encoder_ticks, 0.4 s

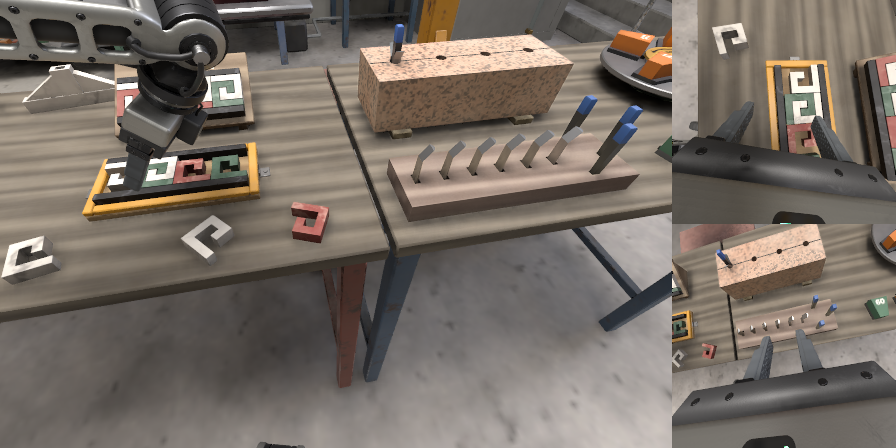R joints 88 59 -42 105 -96 104 25, 471 -297 311, 55 15 -82, 26 -97 0, 33. L joints 108 38 -115 99 -98 104 145, 461 293 90, 1 57 -82, 100 -1 1, 81. Torso joints 360. Base. Camera 117 6 379, 64 5 -76, 7 -100 0
3054,2723,1571,3239,953,3236,2337,33,3279,2486,739,3172,937,3228,3702,81,360,0,0,2048

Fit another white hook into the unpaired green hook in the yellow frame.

3054,2723,1571,3239,953,3236,2338,33,3297,2487,755,3355,904,3216,3698,81,360,0,0,2048
